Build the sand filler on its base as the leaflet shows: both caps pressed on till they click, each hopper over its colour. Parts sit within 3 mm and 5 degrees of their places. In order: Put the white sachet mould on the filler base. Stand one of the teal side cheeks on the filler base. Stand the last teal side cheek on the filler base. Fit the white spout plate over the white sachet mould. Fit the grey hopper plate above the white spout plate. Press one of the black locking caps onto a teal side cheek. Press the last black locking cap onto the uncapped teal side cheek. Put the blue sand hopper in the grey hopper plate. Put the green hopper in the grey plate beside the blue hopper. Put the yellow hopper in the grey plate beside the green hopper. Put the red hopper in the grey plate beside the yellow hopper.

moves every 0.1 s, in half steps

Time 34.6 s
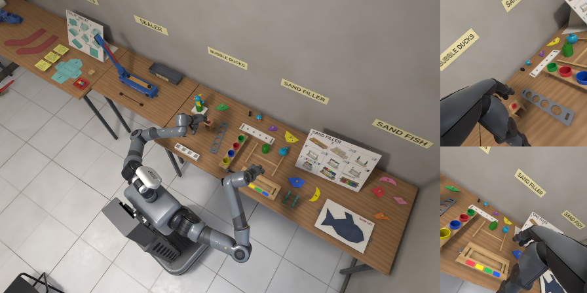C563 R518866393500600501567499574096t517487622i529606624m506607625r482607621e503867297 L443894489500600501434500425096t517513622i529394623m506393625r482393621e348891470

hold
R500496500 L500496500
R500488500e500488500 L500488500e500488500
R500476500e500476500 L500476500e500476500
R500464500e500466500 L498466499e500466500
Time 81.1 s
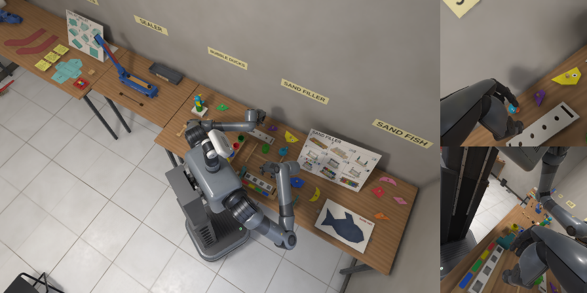C563 R547893404501600501414500551040t517519624i526575625m506575625r487540566e556866310 L541909506500600499446500416016t517476623i526431625m506456575r487460567e437874477

R584522448497502497500
R584522448497502497500
R584520448497502497500
R584520448495502498500
R584522448
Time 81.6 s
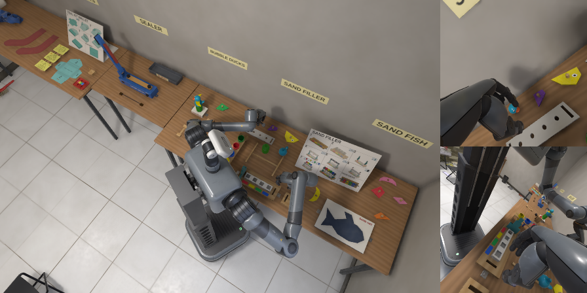C563 R568898391503600499415503553040t517519624i526575625m506575625r487540566e556860301 L541909506500600500446500416016t517476623i526431625m506456575r487460567e437874477

R584522448497500497500
R579522450497500497500
R570524456497502497500
R550524470
R524524484
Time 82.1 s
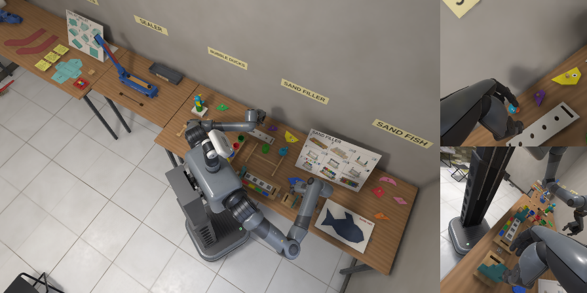C563 R589905379505600497416506553040t517519624i526575625m506575625r487540566e557857298 L541909506500600500446500416016t517476623i526431625m506456575r487460567e437874477

R504518495
R497510501
R499504502
hold
R500500500
hold
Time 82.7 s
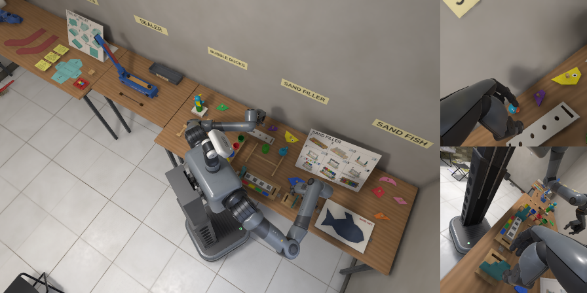C563 R589907379506600497416506553040t517519624i526575625m506575625r487540566e557858299 L541909506500600500446500416016t517476623i526431625m506456575r487460567e437874477

hold
R502508496503500503500t500505500i500495500m500495500
R502518495507500505500
R505530493509500509500t500505500i500495500m500495500
R504542495509500509500t500504500i500495500m500495500
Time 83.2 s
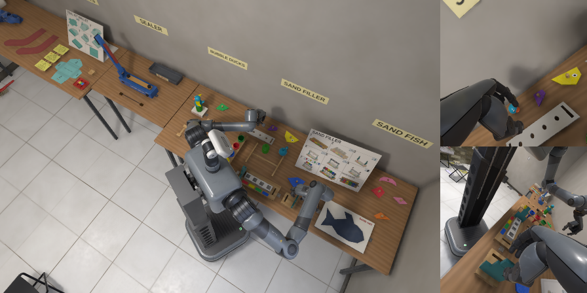C563 R589911378502600501415501553030t517523624i526570625m506570625r487540566e556859299 L541909506500600500446500416016t517476623i526431625m506456575r487460567e437874477

R501552498t500504500i500495500m500495500
R500554500t500504500i500495500m500495500
R499544502t500504500i500495500m500495500
R499530502t500504500i500495500m500495500
R498516499t500505500i500495500m500495500
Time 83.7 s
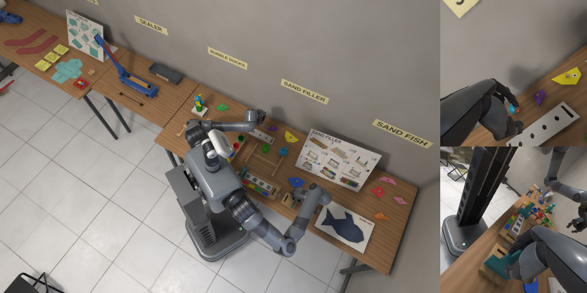C563 R590923378500600503415498553015t517530624i525562625m506561625r487540566e554863301 L541909506500600500446500416016t517476623i526431625m506456575r487460567e437874477

Rt500505500i500495500m500494500
R500500500t500505500i500495500m500494500
Rt500505500i499495500m500494500
Rt500503500i499494500m500499500
Ri500497500m500498499
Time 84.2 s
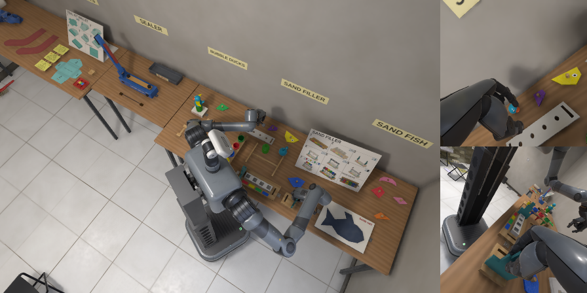C563 R590923378500600503415498553005t517534624i524555625m506556625r487540566e554863301 L541909506500600500446500416016t517476623i526431625m506456575r487460567e437874477

Rt502519493i499492496m500491495r500500499
Rt504535483i499484492m500483490r500500497
Rt507544473i498478488m500478486
Rt507542474r500500497 L500500500
Rt507542475i498477488m500477486r500500497
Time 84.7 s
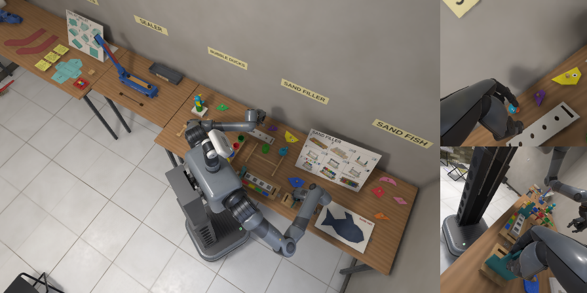C563 R590923378500600503415498553001t517537623i524555625m506555625r487540563e554864301 L541909506500600500446500416016t517476623i526431625m506456575r487460567e437874477

Rr500500497
R500496500r500500497
R500482500
R499466502r500501497
R485448509
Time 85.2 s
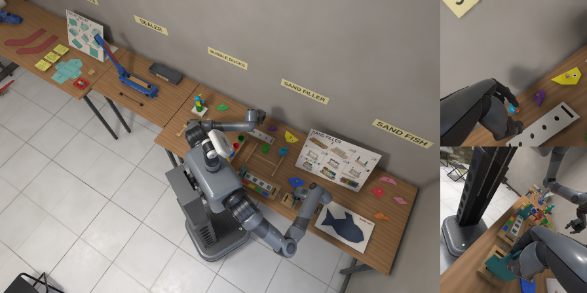C563 R589918378500600503415498553001t517537623i524555625m506554625r487541558e554863301 L541909506500600500446500416016t517476623i526431625m506456575r487460567e437874477

R468436519498498499500
R445442535496498498500r500501499
R427456547496500498500
R418462551496500498500
R418466551497500497500
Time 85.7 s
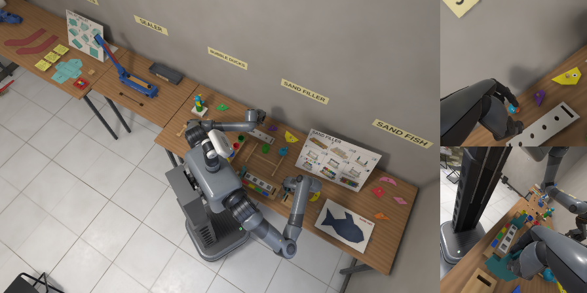C563 R572905389502600500415502553001t517537623i524555625m506554625r487542557e554862299 L541909506500600500446500416016t517476623i526431625m506456575r487460567e437874477

R422484549497498497500
R429510543496498498500
R455542528
R483564510
R496556500
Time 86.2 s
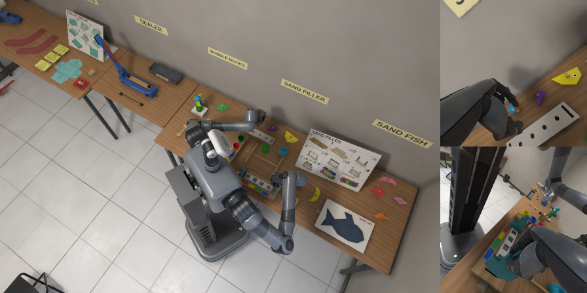C563 R559912396503600498415504552001t517537623i524555625m506554625r487542557e552867304 L540909506500600499446500416016t517476623i526431625m506456575r487460567e437874477

R501532498
R501516498
hold
R500502500
R500500500
R500500500
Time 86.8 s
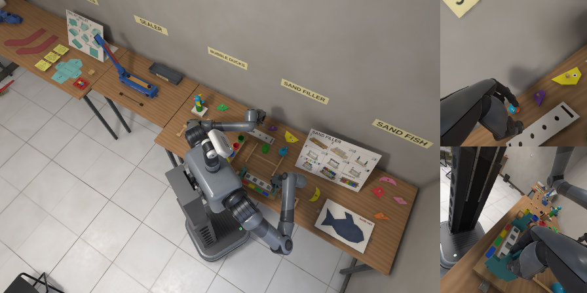C563 R559917396503600498414504552001t517537623i524555625m506554625r487542557e551868304 L541909506500600500446500416016t517476623i526431625m506456575r487460567e437874477

hold
hold
R500502500502500501500
R500504500505500502500
R500506500507498505500
R501506498507498505500
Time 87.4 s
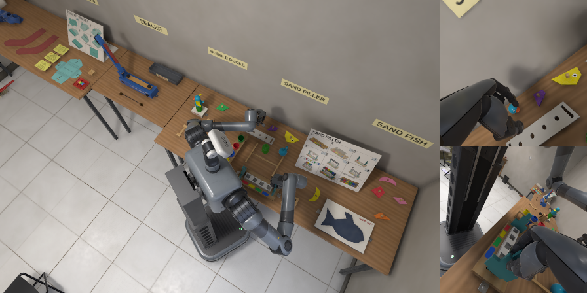C563 R559918396501600501414501551001t517537623i524555625m506554625r487542557e550868303 L541909506500600500446500416016t517476623i526431625m506456575r487460567e437874477

R500506500505498502500
R500508500505498502500
R500510500
R500510500
R500510500
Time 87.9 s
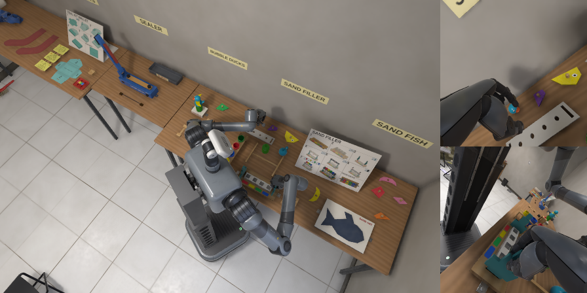C563 R559920396499600505413497550001t517537623i524555625m506554625r487542557e549869303 L541909506500600500446500416016t517476623i526431625m506456575r487460567e437874477

R500510500
R498510499
R500512500
R502500501t508541475i498476487r500501500
hold
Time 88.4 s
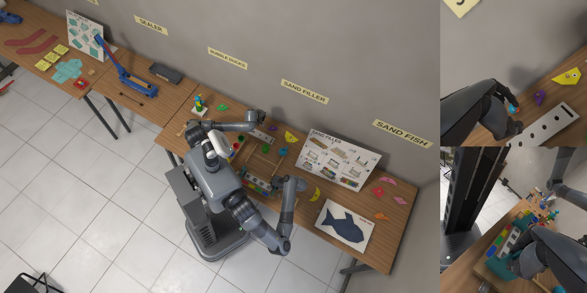C563 R559922396499600505414497550001t517537623i524555625m506554625r487542557e549869303 L541909506500600500446500416016t517476623i526431625m506456575r487460567e437874477

hold
R498498499
hold
hold
hold
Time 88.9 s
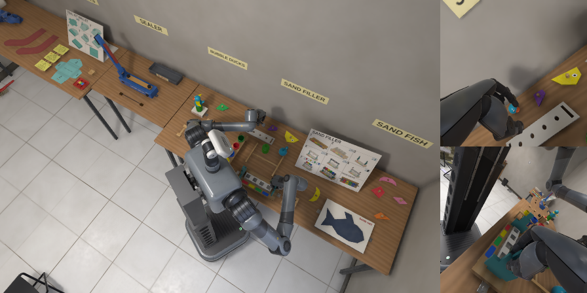C563 R559921396499600505413497550001t517537623i524555625m506554625r486543557e549869303 L541909506500600500446500416016t517476623i526431625m506456575r487460567e437874477

R500502500
R500506500
R500506500
R500506500
R500506500
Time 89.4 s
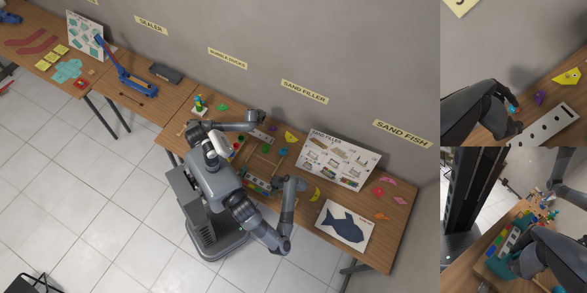C563 R559923396499600505413497550001t517537623i524555625m506554625r486543557e549869303 L541909506500600500446500416016t517476623i526431625m506456575r487460567e437874477

R499508502
R499506502
R500506500
R500506500
R500506500
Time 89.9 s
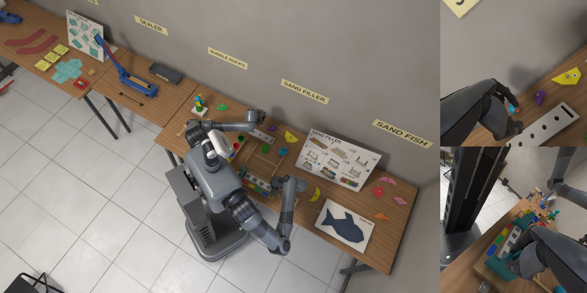C563 R559924397499600505413497550001t517537623i524555625m506554625r486543557e549870304 L541909506500600500446500416016t517476623i526431625m506456575r487460567e437874477

R500506500
hold
hold
hold
R503502499
R501502498
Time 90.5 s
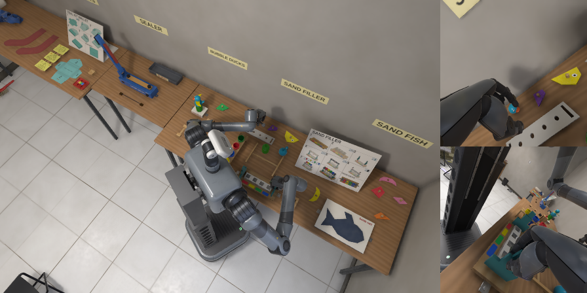C563 R559924396499600505413497550001t517537623i524555624m506554625r486543557e549870303 L541909506500600500446500416016t517476623i526431625m506456575r487460567e437874477

R498502499
R497500501
R499502502
R500504500
R498504499
R500506500
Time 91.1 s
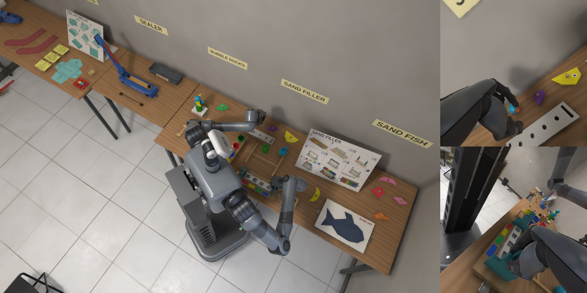C563 R559924397500600505413497550001t517537623i524555624m506554625r486543557e549870303 L540909506500600500446500416016t517476623i526431625m506456575r487460567e437874477

hold
R502502501
hold
R504502502
R504500500
R504500500
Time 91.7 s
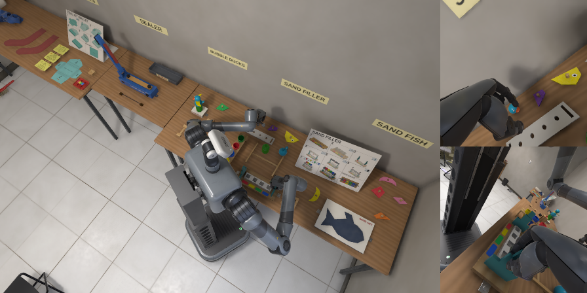C563 R559924397499600505413497550001t517537623i524555624m506554625r486543557e549870304 L541909506500600500446500416016t517476623i526431625m506456575r487460567e437874477

hold
R501498498
R501500498
R501504498
R501506498
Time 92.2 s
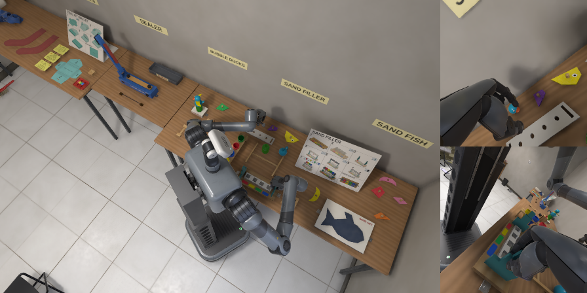C563 R560924396499600505413497550001t517537623i524555624m506554625r486543557e549870303 L541909506500600500446500416016t517476623i526431625m506456575r487460567e437874477

R500506500
hold
R501506498
R501504498
R499504497
R497502497
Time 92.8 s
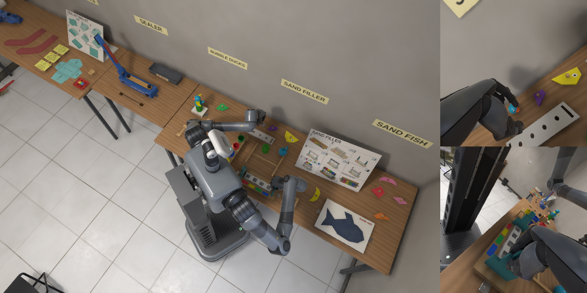C563 R559924396499600505413497550001t517537623i524555624m506554625r486543557e549870303 L541909506500600500446500416016t517476623i526431625m506456575r487460567e437874477

R497500497
R496502498
R496500500
R496498500
R497500501
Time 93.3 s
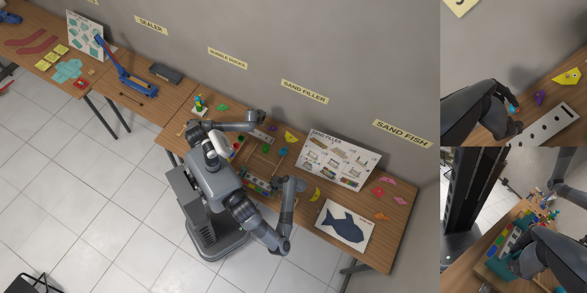C563 R559924396499600505413497550001t517537623i524555624m506554625r486543557e549870303 L541909506500600500446500416016t517476623i526431625m506456575r487460567e437874477

R499504502
R499506502
R500506500
R499506497
hold
R500504500
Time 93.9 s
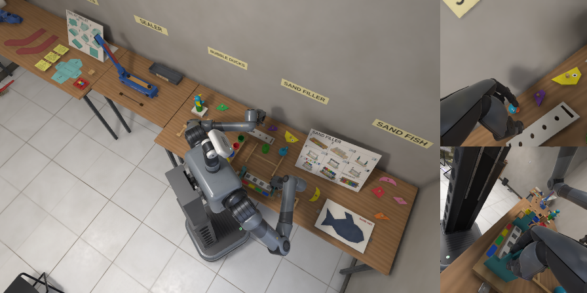C563 R559924397500600505413497550001t517537623i524555624m506554625r486543557e549870303 L541909506500600500446500416016t517476623i526431625m506456575r487460567e437874477

R502502501
hold
R501500503
R502500505
R503500503
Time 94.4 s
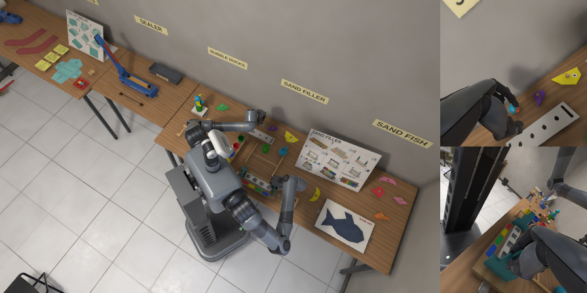C563 R559924397499600505413497550001t517537623i524555624m506554625r486543557e549870304 L541909506500600500446500416016t517476623i526431625m506456575r487460567e437874477

R505498502
R504500502
R501504503
R500506500
R502506501500500500500
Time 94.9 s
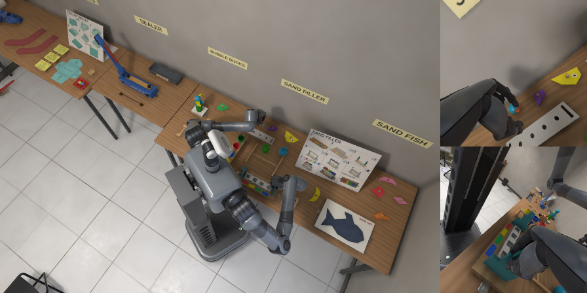C563 R559924397499600505413497550001t517537623i524555624m506554625r486543557e549870304 L540909506500600500446500416016t517476623i526431625m506456575r487460567e437874477

hold
R504502502
hold
hold
R501504498t507541477i498475487
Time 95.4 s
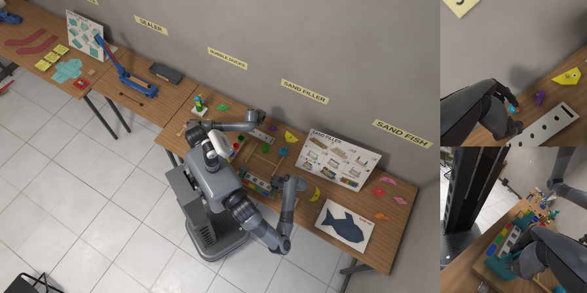C563 R560924397499600504413497550001t517537623i524555624m506554625r486543557e549870304 L540909506500600500446500416016t517476623i526431625m506456575r487460567e437874477

R501506498
R502506501
hold
R504504500
hold
R502504501
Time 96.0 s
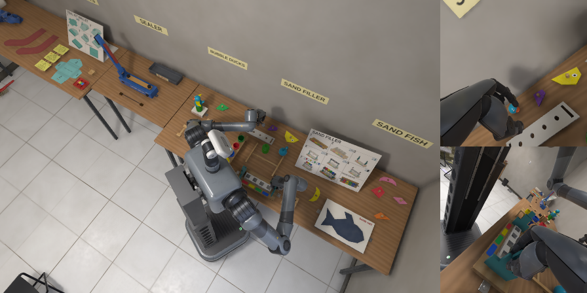C563 R560924397499600505413497550001t517537623i524555624m506554625r486543557e549870304 L540909506500600500446500416016t517476623i526431625m506456575r487460567e437874477

R500506500
hold
R502506501
hold
R505504498
R504504500
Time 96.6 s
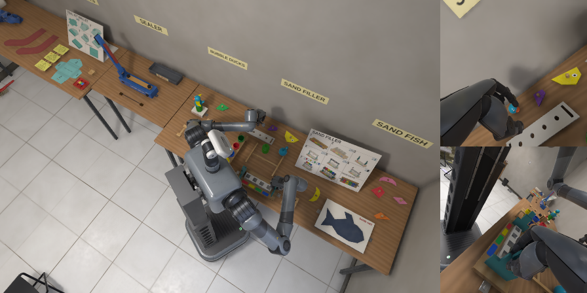C563 R560924396499600505413497550001t517537623i524555624m506554625r486543557e549870304 L540909506500600500446500416016t517476623i526431625m506456575r487460567e437874477

R501504503
R499506502
hold
R500508500
R502506501
R503504497
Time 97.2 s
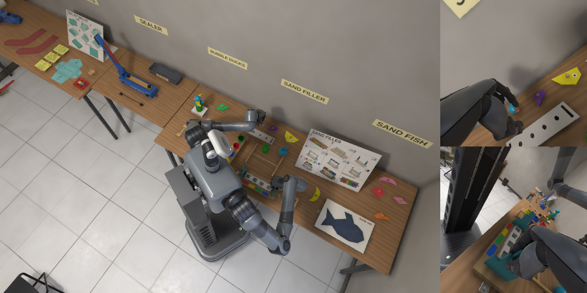C563 R559924396499600505413497550001t517537623i524555624m506554625r486543557e549870304 L540909506500600500446500416016t517476623i526431625m506456575r487460567e437874477

R503504499
R500504500
hold
R500506500
R500508500
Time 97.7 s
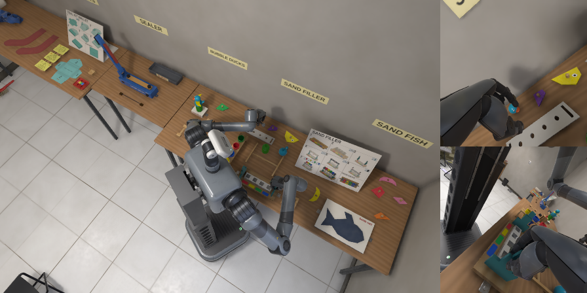C563 R559924396499600505413497550001t517537623i524555624m506554625r486543557e549870303 L540909506500600500446500416016t517476623i526431625m506456575r487460567e437874477

R501506498
R501504494
hold
R500504496
R495502496
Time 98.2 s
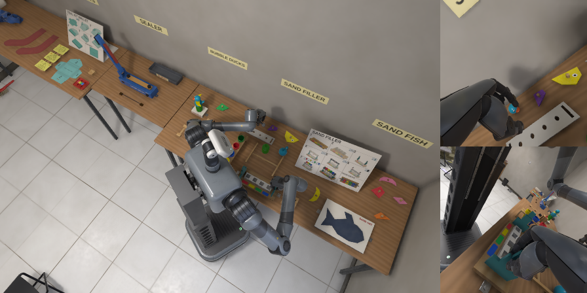C563 R559924396499600505413497550001t517537623i524555624m506554625r486543557e549869303 L541909506500600499446500416016t517476623i526431625m506456575r487460567e437874477

R494502493
R495500496
R496500498
hold
R497500501
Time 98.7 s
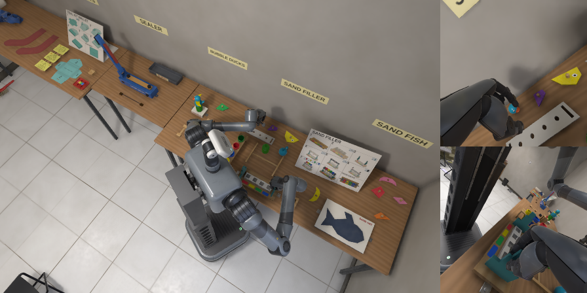C563 R559924396499600505413497550001t517537623i524555624m506554625r486543557e548869302 L541909506500600499446500416016t517476623i526431625m506456575r487460567e437874477

R497500503
hold
R499504502
hold
R498506499
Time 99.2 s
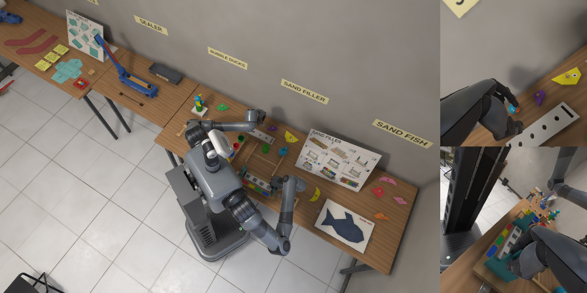C563 R558924396499600505413497550001t517537623i524555624m506554625r486543557e549870303 L541909506500600500446500416016t517476623i526431625m506456575r487460567e437874477

hold
R499506497
R500506496
R499502497
R496502498
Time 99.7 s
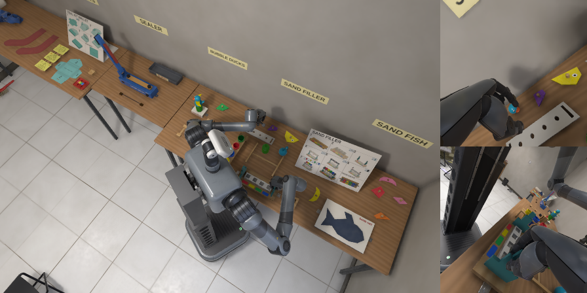C563 R558924396499600505413497550001t517537623i524555624m506554625r486543557e549870303 L541909506500600500446500416016t517476623i526431625m506456575r487460567e437874477

hold
R499500502
R501502503
R500500504
R501498503
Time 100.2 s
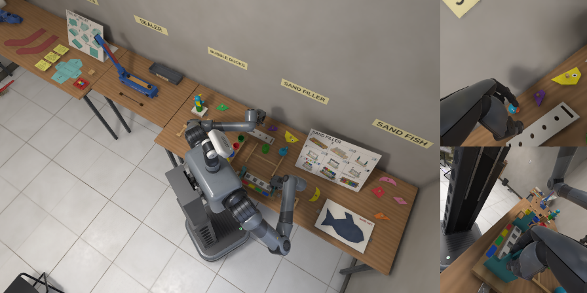C563 R558924397499600504413497550001t517537623i524555624m506554625r486543557e549870304 L541909506500600500446500416016t517476623i526431625m506456575r487460567e437874477

R501500503
R501502503
R499506502
hold
R502506501
R504504502
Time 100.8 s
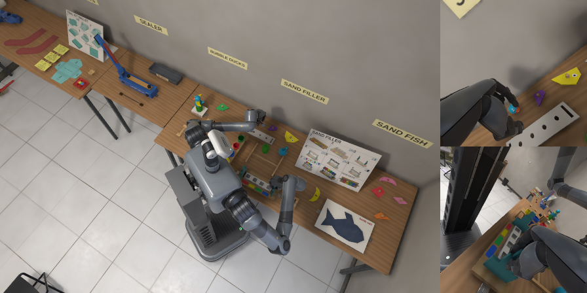C563 R558924397499600504413497550001t517537623i524555624m506554625r486543557e549870304 L540909506500600500446500416016t517476623i526431625m506456575r487460567e437874477

R505502504
R504502502
R500504500
R500506500
hold
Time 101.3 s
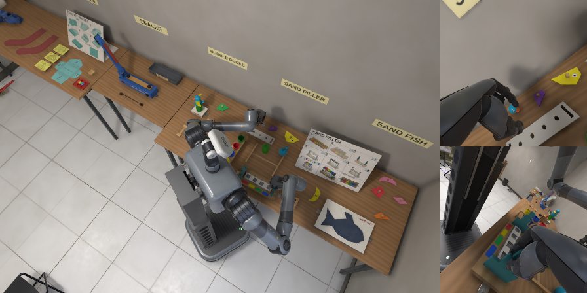C563 R559924397499600504413497550001t517537623i524555624m506554625r486543557e549870304 L541909506500600500446500416016t517476623i526431625m506456575r487460567e437874477

R502508501
R504506502
R505504502
R504504502
R503504499
R501506498
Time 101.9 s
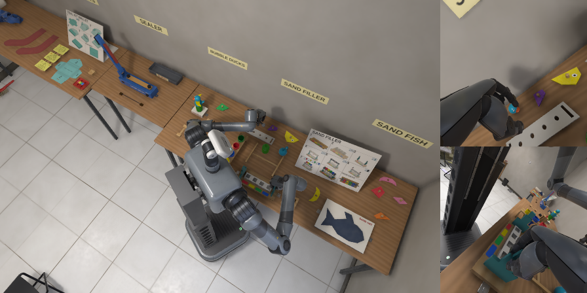C563 R559924397499600504413497550001t517537623i524555624m506554625r486543557e549870304 L540909506500600500446500416016t517476623i526431625m506456575r487460567e437874477

hold
R502506501
R504504502
R507502503
R509502504
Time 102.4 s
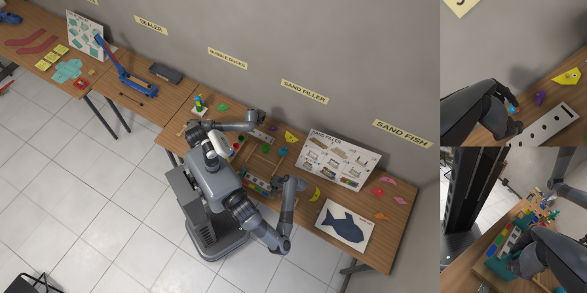C563 R559924397499600505413497550001t517537623i524555624m506554625r486543557e549870304 L540909506500600500446500416016t517476623i526431625m506456575r487460567e437874477

R507502503
R504502502
R501504498
hold
R502504501
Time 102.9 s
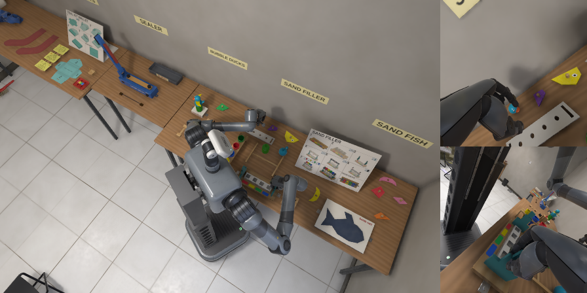C563 R559924397499600505413497550001t517537623i524555624m506554625r486543557e549870304 L540909506500600500446500416016t517476623i526431625m506456575r487460567e437874477

R502506501
hold
R504504500
R506502501
R503504499
hold
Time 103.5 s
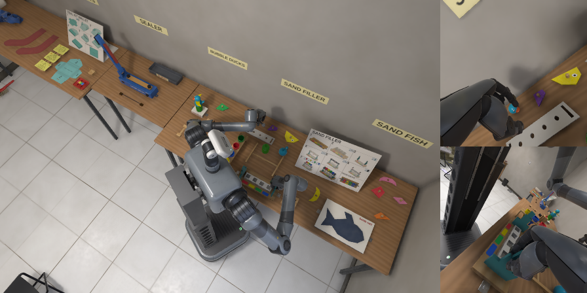C563 R560924397499600505413497550001t517537623i524555624m506554625r486543557e549870304 L540909506500600500446500416016t517476623i526431625m506456575r487460567e437874477

R500506500
R502508501
hold
R507504499
R503504499
